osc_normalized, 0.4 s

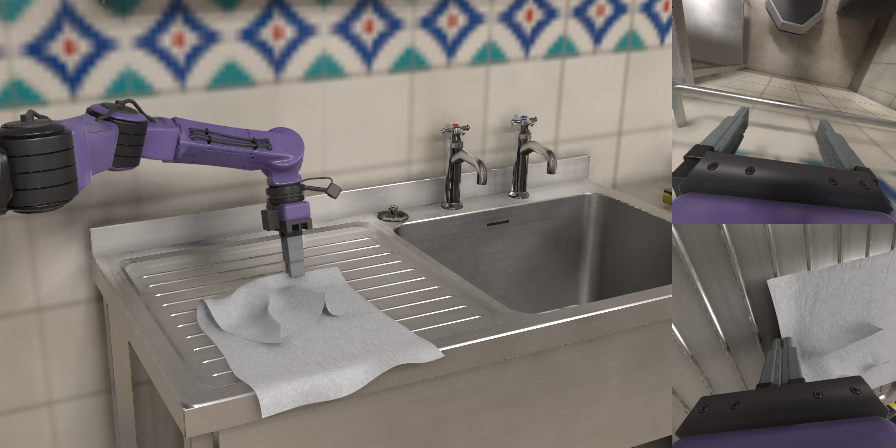R 355 -706 32, -26 0 -96, -96 0 26, 3. L 552 -4 351, 0 0 -100, 0 100 0, 94. Camera -1068 -110 683, 85 -40 -34, -43 -90 0

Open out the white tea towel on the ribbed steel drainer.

[0.051, -0.003, 0.055, -0.006, -0.006, 0.000, 0.61, 0.000, 0.000, 0.000, 0.000, 0.000, 0.000, -1.00]
